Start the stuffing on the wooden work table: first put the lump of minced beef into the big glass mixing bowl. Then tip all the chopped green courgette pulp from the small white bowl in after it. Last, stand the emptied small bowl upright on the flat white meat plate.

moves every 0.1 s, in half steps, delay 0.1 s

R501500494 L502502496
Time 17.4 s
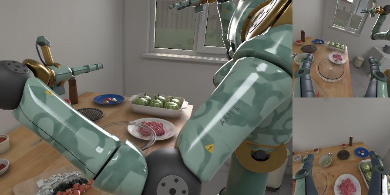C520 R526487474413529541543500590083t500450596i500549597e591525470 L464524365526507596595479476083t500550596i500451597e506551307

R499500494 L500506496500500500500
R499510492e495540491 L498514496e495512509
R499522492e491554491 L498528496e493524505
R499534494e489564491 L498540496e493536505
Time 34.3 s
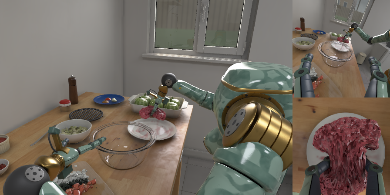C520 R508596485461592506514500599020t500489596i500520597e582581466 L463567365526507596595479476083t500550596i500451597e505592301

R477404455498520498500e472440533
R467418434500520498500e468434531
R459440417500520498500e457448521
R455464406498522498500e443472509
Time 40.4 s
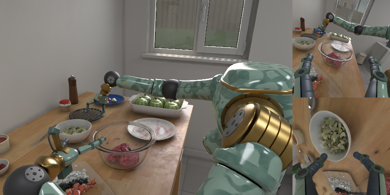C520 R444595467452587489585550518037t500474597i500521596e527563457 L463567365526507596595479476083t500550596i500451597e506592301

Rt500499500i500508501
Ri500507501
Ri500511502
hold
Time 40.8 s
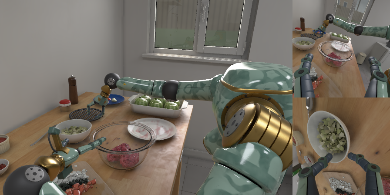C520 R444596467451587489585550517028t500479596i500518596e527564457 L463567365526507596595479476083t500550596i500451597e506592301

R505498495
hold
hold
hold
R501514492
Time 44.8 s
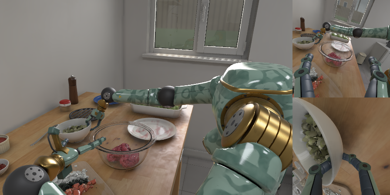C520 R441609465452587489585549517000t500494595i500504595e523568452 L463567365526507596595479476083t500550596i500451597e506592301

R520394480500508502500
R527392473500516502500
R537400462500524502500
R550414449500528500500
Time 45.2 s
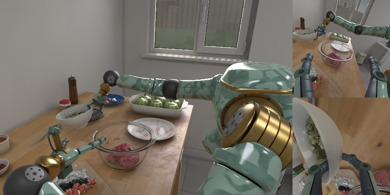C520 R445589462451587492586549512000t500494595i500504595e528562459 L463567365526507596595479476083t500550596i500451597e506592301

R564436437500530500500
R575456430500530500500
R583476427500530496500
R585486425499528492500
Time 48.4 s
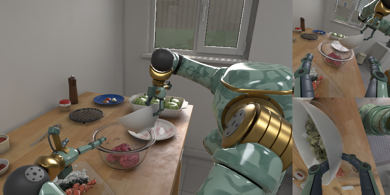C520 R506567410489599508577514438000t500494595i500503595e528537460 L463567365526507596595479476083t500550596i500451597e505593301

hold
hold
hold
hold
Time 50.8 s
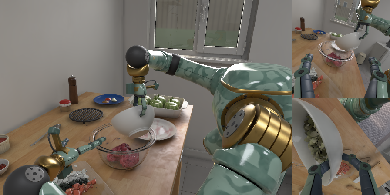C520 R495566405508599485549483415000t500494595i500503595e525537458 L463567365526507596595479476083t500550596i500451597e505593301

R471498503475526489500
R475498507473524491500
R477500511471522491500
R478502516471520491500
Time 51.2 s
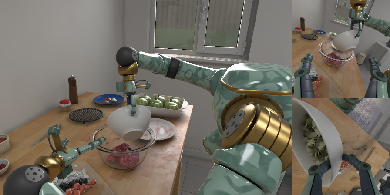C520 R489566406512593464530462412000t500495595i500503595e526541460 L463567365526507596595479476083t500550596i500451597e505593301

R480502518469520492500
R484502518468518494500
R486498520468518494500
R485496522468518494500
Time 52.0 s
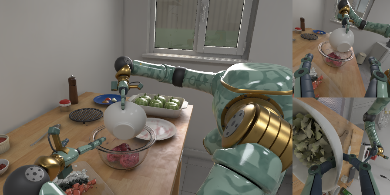C520 R481565415504563423503422437000t500495594i500503595e536552467 L463567365526507596595479476083t500550596i500451597e505593301

R497500526468518500500
R499500528468518502500
R500500530468518502500
R502500530465518504500t500531468i500464447
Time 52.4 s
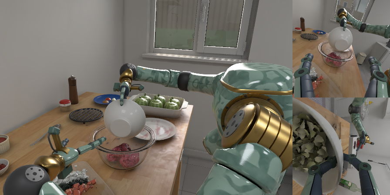C520 R480565421492542409496409459000t500496594i500503594e543557470 L463567365526507596595479476083t500550596i500451597e505593301

R504500531465512506500
R506502533463506506500
R508504533463502506500
R508506533463502506500
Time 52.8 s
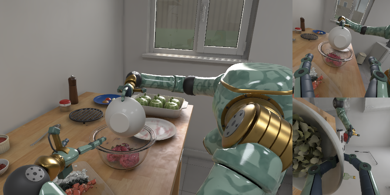C520 R481565429483516403497401484000t500496594i500503594e550562471 L464567365526507596595479476083t500550596i500451597e505593301

R510508531461500508500
R510510531461500508500t500530470i500464446
R509512529463500508500
R507512527463500506500
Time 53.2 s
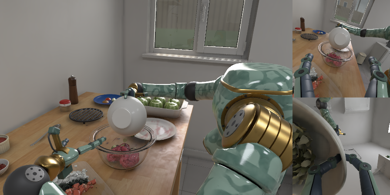C520 R482566437482487402502401513000t500496593i500504594e552568470 L463567365526507596595479476083t500550596i500451597e505593301

R507512523469500504500
R508510517477500503500
R505504507488500503500t500529472i500464445
hold
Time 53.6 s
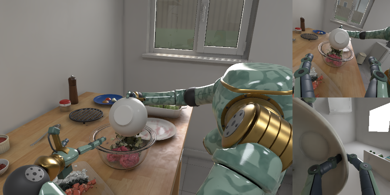C520 R483568444483465408505406534000t500497592i500504594e552573468 L463567365526507596595479476083t500550596i500451597e505593301

hold
hold
hold
R503500494
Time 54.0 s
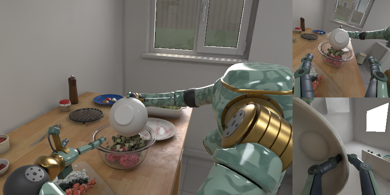C520 R483568444483464408506407536000t500497592i500504594e552574468 L463567365526507596595479476083t500550596i500451597e505593301

R503500492
hold
Rt500528473i500464444
hold
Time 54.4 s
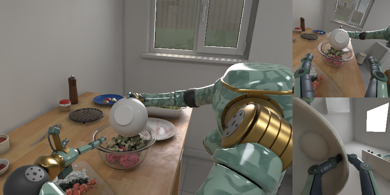C520 R483568444483464408506407536000t500497592i500504594e552574468 L463567365526507596595479476083t500550596i500451597e505593301

hold
hold
hold
hold
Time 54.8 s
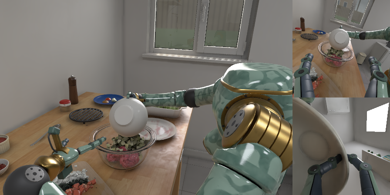C520 R483568444483464408506407536000t500497592i500504594e552574468 L463567365526507596595479476083t500550596i500451597e505593301

R503488494506500499500
R503478492516500498500t500528474i500464443
R505468491525500495500
R505464491533500494500
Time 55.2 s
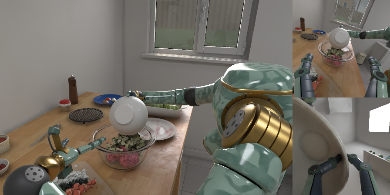C520 R483566444483469406505405530000t500497592i500504594e552572469 L463567365526507596595479476083t500550596i500451597e505593301

R505464493537498492500
R507466493537498492500
R508468497537498494500
R510472499537496494500
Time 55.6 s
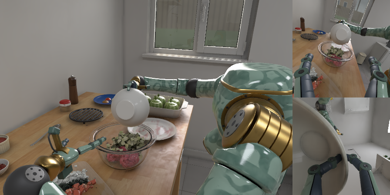C520 R484559443482495402500400505000t500497592i500504594e554563472 L463567365526507596595479476083t500550596i500451597e505593301

R512478501537494494500
R514482502537492494500
R514488504537492494500
R515492506537492494500
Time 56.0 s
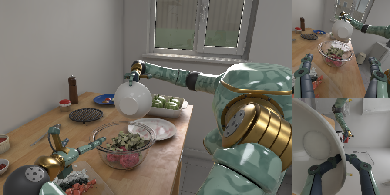C520 R487555444487523404496403477000t500497593i500504594e553556474 L463567365526507596595479476083t500550596i500451597e505593301

R517498506537492496500
R517502506539492496500
R517504508539490496500
R517506508536490498500
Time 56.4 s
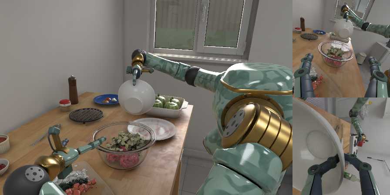C520 R490555447493549413496413451000t500496593i500504594e552551474 L463567365526507596595479476083t500550596i500451597e505593301

R519508506536492498500
R519510508538492498500
R521510509538492500500t500530471i500466443
R521510509538492500500
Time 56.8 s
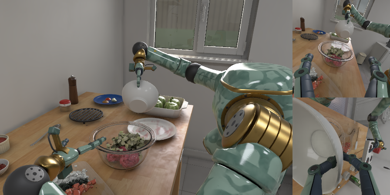C520 R493557449499571430498430429000t500495594i500503594e552548474 L463567365526507596595479476083t500550596i500451597e505593301

R523512511538492500500
R523514513538490500500
R523514513538490500500
R523516513538492502500
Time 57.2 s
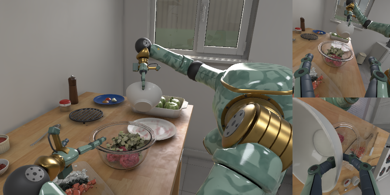C520 R498560453502588452504452412000t500495594i500503594e554546475 L463567365526507596595479476083t500550596i500451597e505593301

R522518515538492504500
R524518515538490504500
R524520515538490504500
R526524517538490504500
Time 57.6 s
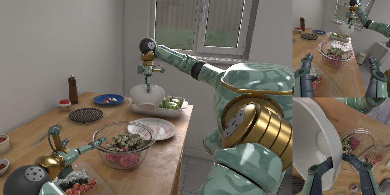C520 R503564458502598479511478403000t500495594i500503594e558545475 L463567365526507596595479476083t500550596i500451597e505593301

R526532519538490504500t500531469i500466444
R526536521538490504500
R526542521538490506500
R524546519537490508500
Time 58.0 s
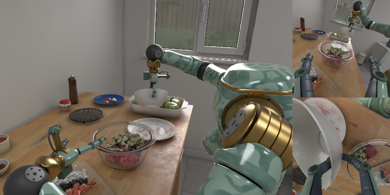C520 R508571463500600506518506402000t500494595i500503594e564546476 L464567365526507596595479476083t500550596i500451597e505593301

R522550517537490508500
R518554514535490508500
R517558512535490508500
R515560512535490510500
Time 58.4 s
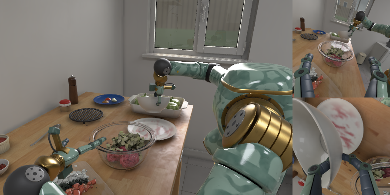C520 R513582469492594532524533409000t500494595i500503594e572548477 L464567365526507596595479476083t500550596i500451597e505593301

R513564510531490510500
R511566505523488509500
R508560501513492506500
R504550496
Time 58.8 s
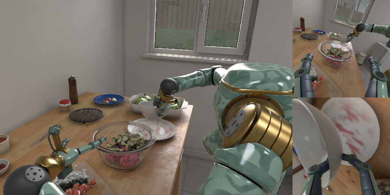C520 R515596472483585550528553420000t500494595i500503594e577551476 L463567365526507596595479476083t500550596i500451597e505593301

R500528496t500532467i500465445
R501510494
R501500494502500500500
hold
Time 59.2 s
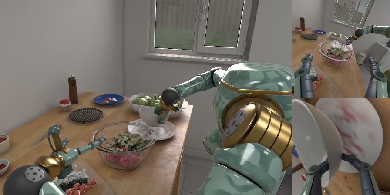C520 R516603473481584551528555421000t500494595i500503594e577552476 L463567365526507596595479476083t500550596i500451597e505593301

hold
hold
R498498496
R496498496
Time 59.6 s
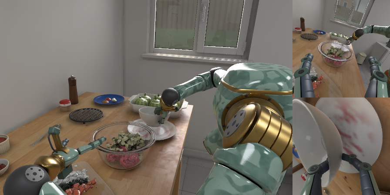C520 R516603473481584551529555421000t500494595i500503594e576553476 L463567365526507596595479476083t500550596i500451597e505593301

hold
hold
R501500494
hold
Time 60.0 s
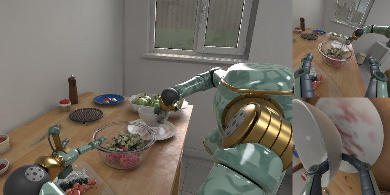C520 R515603473481584551529555421000t500494595i500503594e576553476 L463567365526507596595479476083t500550596i500451597e505593301

R501506494i500465446
R501518494
R501528494
R501530494
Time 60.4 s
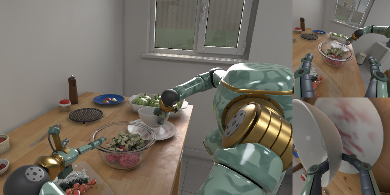C520 R515605473481584551529555421000t500494595i500503594e576553476 L464567365526507596595479476083t500550596i500451597e505593301

R501526494
R501524494
R500520496t500521487i500471475
Rt500499500i500493497
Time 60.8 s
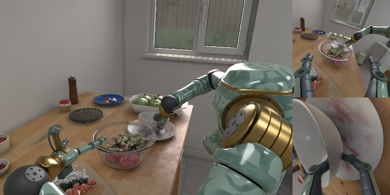C520 R515611473481584551529555421000t500494595i500503594e575555476 L463567365526507596595479476083t500550596i500451597e505593301

R503504494t500497500i500502500
Rt500496500i500504500
Rt500492500i500512501
R500500496t500491501i500514501
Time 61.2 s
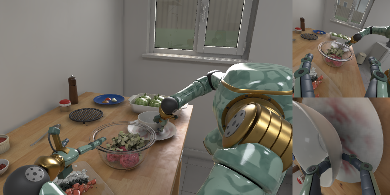C520 R515612473481583552528555422004t500491595i500506595e574556476 L464567365526507596595479476083t500550596i500451597e505593301

Ri500512501
Ri500506501
hold
hold
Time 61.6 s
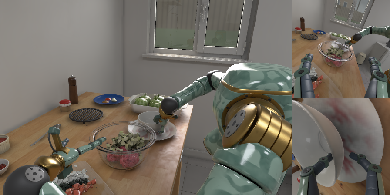C520 R515612473481583552528555422026t500481596i500519596e574556476 L463567365526507596595479476083t500550596i500451597e505593301

Rt500499500
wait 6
R501484492t500498500i500502500
R504462486
R504436480498500500500
R507416475496500498500t500494500i500506500
